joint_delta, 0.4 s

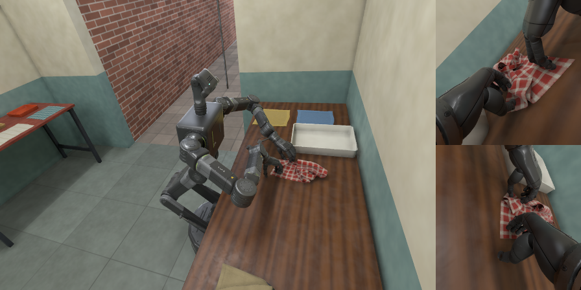R joints 76 27 -92 119 43 -70 48, 382 16 18, 2 -11 -99, 67 74 -7, 59, tips 15 10 124, 21 83 126, 4 84 125, -12 85 122, -27 86 109. L joints 57 60 -79 123 16 -39 53, 463 147 21, 33 -12 -94, -77 54 -34, 28, tips 15 -27 123, 21 -70 125, 4 -70 125, -13 -65 121, -27 -67 110. Torso joints 252. Base. Camera 525 -1006 986, -33 75 -58, 94 31 -13

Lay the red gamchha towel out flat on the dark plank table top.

R497506498502499502497501t500500500i500501499m500499500r500500500l500500500 L493498500494491505504505t501505501i500500500m500499500r500499500l500499500 B500500500
